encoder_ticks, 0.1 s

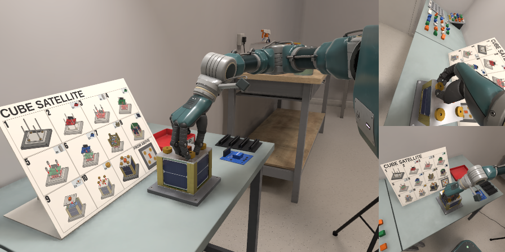R joints 80 56 -84 123 74 -55 16, 459 -57 123, 0 0 -100, 58 81 0, 17, tips 16 31 124, 24 64 125, 6 63 125, -10 41 57, -21 40 52. Torso joints 630. Base. Camera 269 620 420, 26 -91 -31, -96 -27 -1
2961,2680,1087,3449,2895,1420,2225,17,16,31,124,24,64,125,6,63,125,-10,41,57,-21,40,52,630,0,0,2048

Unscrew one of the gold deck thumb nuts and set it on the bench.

2956,2661,1104,3355,3133,1413,1820,2,16,46,119,23,58,124,6,57,123,-11,42,57,-21,40,52,630,0,0,2048
